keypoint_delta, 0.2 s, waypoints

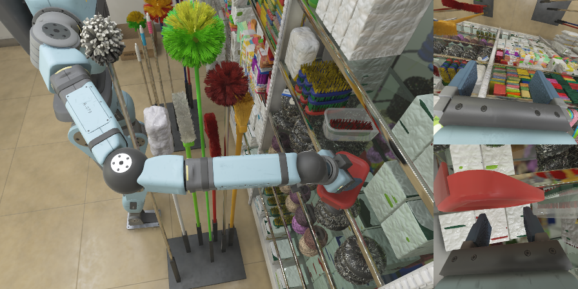R 330 672 406, 75 59 29, -36 0 93, 59. L -23 346 962, 0 100 0, -17 0 99, 94. Camera 1973, 0 80 60, 100 0 0

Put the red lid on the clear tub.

R488493466496503525477504516 L499500500500499500500499500
